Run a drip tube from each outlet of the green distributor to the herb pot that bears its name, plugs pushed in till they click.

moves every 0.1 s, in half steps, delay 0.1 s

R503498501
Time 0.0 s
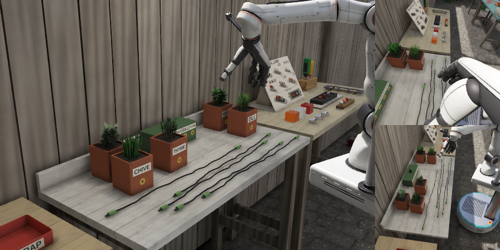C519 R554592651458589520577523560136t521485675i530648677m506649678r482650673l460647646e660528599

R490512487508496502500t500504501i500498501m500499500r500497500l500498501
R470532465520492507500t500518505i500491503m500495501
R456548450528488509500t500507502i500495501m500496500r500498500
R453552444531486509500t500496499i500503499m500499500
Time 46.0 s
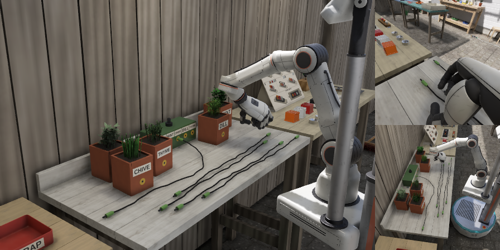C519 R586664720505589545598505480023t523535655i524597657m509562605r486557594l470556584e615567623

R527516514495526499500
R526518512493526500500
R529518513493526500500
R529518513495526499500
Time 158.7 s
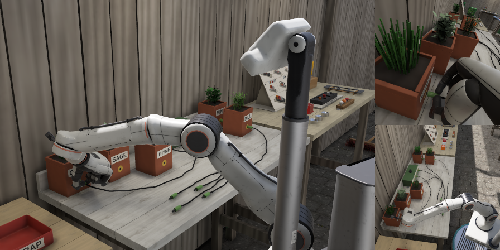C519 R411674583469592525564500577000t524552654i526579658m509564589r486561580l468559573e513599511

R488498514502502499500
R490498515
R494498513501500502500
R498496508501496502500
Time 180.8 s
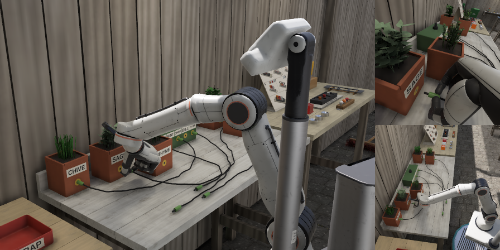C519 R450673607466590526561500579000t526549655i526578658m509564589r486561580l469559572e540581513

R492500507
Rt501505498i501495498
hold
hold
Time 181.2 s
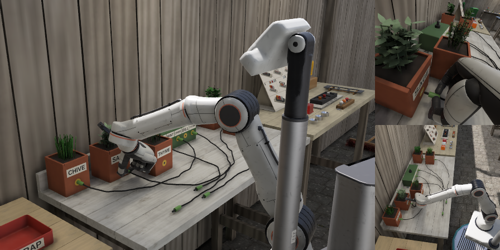C519 R447674609467591525562500579000t526550655i526578657m509564590r486561580l469559572e537583515

R499496503503500501500
R494496506504500502500
R493498504502502503500
R495498503
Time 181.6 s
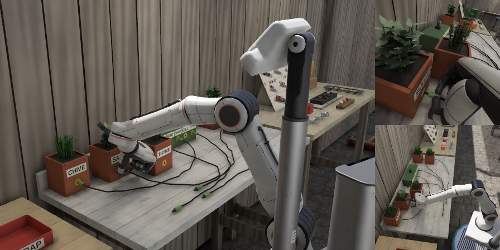C519 R446674610466590527561500579000t526550655i526578658m509564590r486561580l469559572e536584515

hold
hold
hold
hold
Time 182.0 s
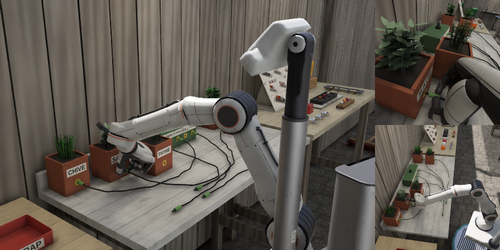C519 R445674610466590527562500578000t526550655i526578658m509564590r486561580l469559572e535584516

R501498502t501506498i501494497m500499501r500500501l501500501
R499498503t501510496i502490495m500499502r500499502l501499502
R498496504t502515493i503486491r500500501l501500501
Rt503518492i504483490m500501500r500500499
Rt503521490i503481489m500501499l500501499
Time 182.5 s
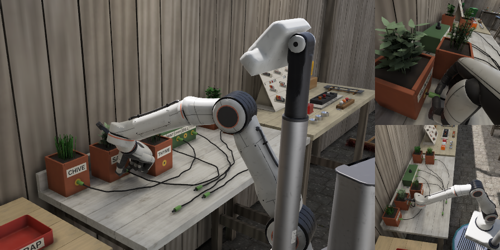C519 R445673610466590527562500578000t525550655i526577657m509563591r486561581l469559574e535584516

R498498501t504523488i504479487m500500498
R492498507500502500500t505526486i505477485r499501499
R484498512500504500500t505528484i505474482m500500499
R482498513
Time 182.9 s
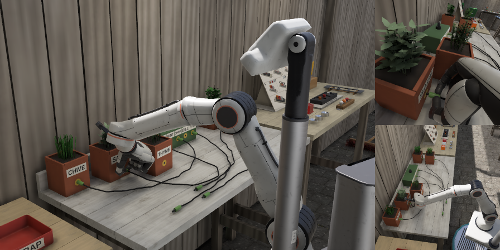C519 R444673611466590527563500578000t525550655i527577657m509564589r486561580l469559573e534585516

R481498516r500500499
R480498517
R478498518
R478496518t504527485
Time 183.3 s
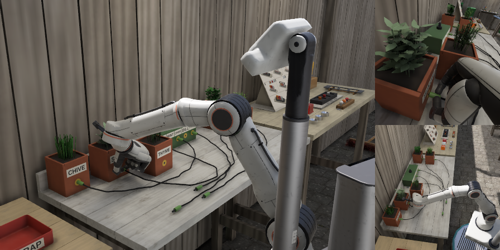C519 R441674613466590528564500577000t524551655i526577657m509564589r485561580l469560573e531587518

R481498516
R481496516
R481496516501502502500
R482496513
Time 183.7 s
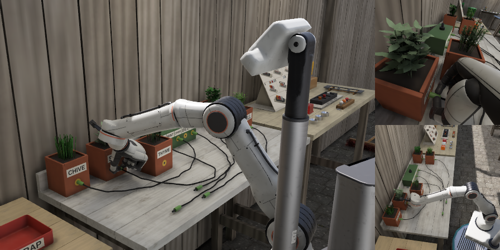C519 R438674615467590528564500577000t523551655i526577657m509564589r485561580l469559573e528589520

R489496509500504500500
R491496508
R491496508
R492496507
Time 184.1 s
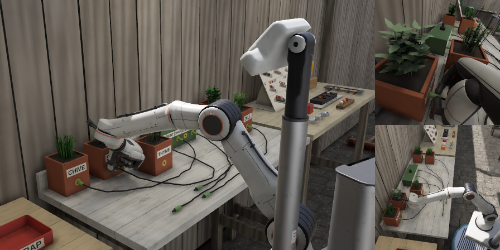C519 R436674617467590529566500575000t523551655i526577657m509564589r485561580l469559573e526592521

R494496506
R500496504502496499500
R505496501500492500500
hold
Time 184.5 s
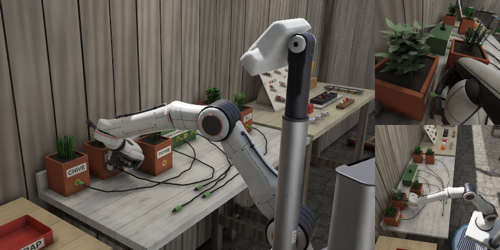C519 R435674617467590529565500576000t523551655i526577657m509564589r485561580l469559573e526592521

R504496500500498500500
hold
hold
R501496502t502514493i503486492
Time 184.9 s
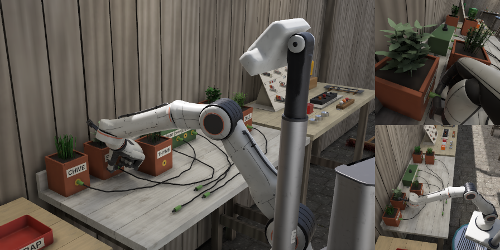C519 R435674617466590528563500578000t524551655i526577657m509564589r485561580l469559573e527591521

Rt499500500i500499500
Rt500499500i500501500
R503496501t500498500i499502500
R506498499t501498499i500502499
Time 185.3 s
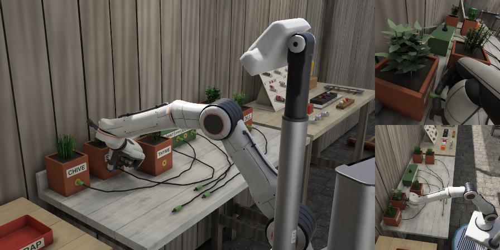C519 R435673617466590528563500578001t523549655i526578658m509564589r485561580l469559573e527591521

R508498498t501498500i500503500
R507496496t501493500i499510500m500499506r500497504l501498503
R505490497t500488501i498514499m500499508r500496505l500498504
R509476495t499487500i498515499m499500508r500498508l501497508
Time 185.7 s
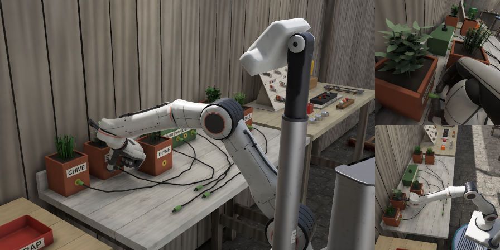C519 R436673617466590528563500578010t524543655i525586657m509563593r486559582l469558574e527590521

R513460490500498500500t499494499m499500508r500499505l501499505
R524452474500490500500t500499499m500499507r500500503
R535454458500480500500m500499506r500500503l501500502
R542464449501472502500t500501500r500500503l500500502
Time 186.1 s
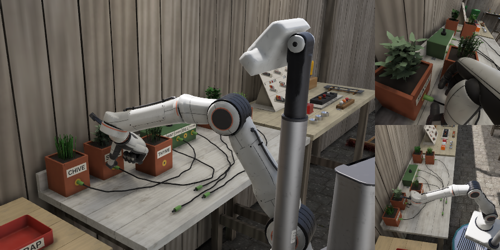C519 R439665613465590526559499581024t524535655i524598656m509562603r486557588l469556580e532587518

R544478448498466501500r500500503l500500502
R548492455498462501500r500500503l500500502
R555494463498462501500l501500502
R560496468498462501500
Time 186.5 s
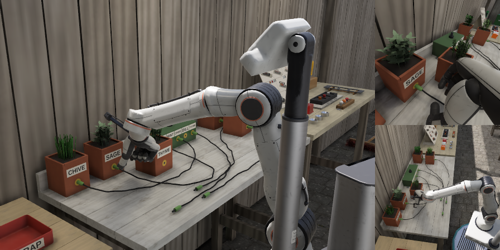C519 R449662602459590516536500593023t524535655i524598656m509562605r486557593l469556583e550577508

R561496473500462500500l501499501
R563500476500462500500
R563502481498464501500
R560502487498468501500
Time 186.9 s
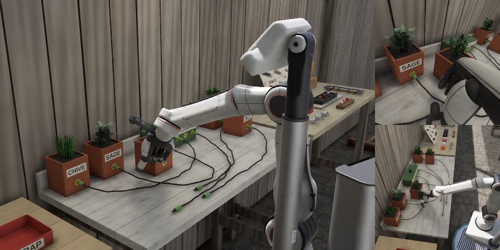C519 R463662595455589502504500600023t524535655i524598656m509562605r486557593l470555585e570572498

R553502491498472501500
R548504495499474498500
R544504495500478500500
R540504497500480500500
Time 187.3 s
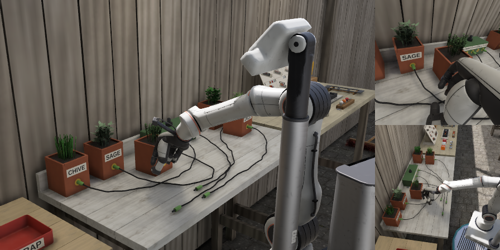C519 R472663593456590494486500599023t524535655i524598656m509562605r486557593l470555585e575572493

R541504499500480500500
R541504499498480501500
R544506499498478501500
R546506503500478500500
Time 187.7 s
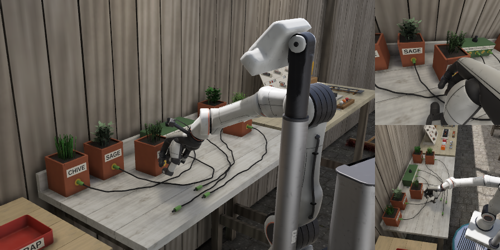C519 R481664593457589487472500596023t524535655i524598656m509562605r486557593l470555585e577572490

R551508504500476500500
R557510506500472500500
R568514508500470500500
R578516514500466500500
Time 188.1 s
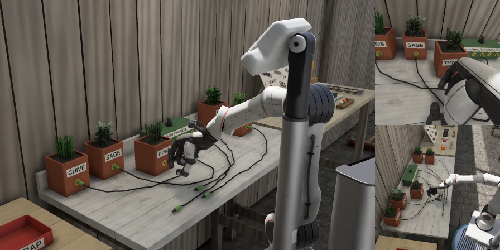C519 R493666593460589480454500589023t524535655i524598656m509562605r486557593l470555585e576572490

R587520520500464500500
R594524528500462500500
R599528534499462498500
R582524528499470498500
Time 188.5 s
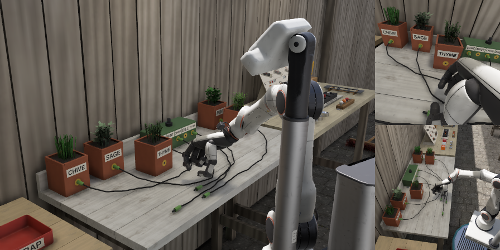C519 R512670598466589471433499574023t524535655i524598656m509562605r486557593l470555585e573572500

R540512513
hold
hold
hold
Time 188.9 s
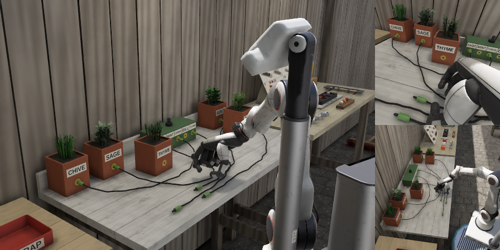C519 R520673600469589467426499568023t524535655i524598656m509562605r486557593l470555585e573573509

R502500499
hold
R499500498
R499500498
hold
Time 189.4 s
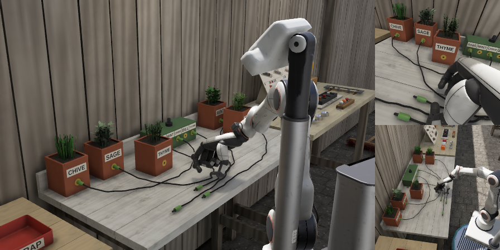C519 R520673600469589467426500567023t524535655i524598656m509562605r486557593l470555585e573573509

hold
R489516481501500502500t501505500i501495500
R477534465502500503500
R476540463502500503500i500495500
R481538472502502503500t500502500i500495500
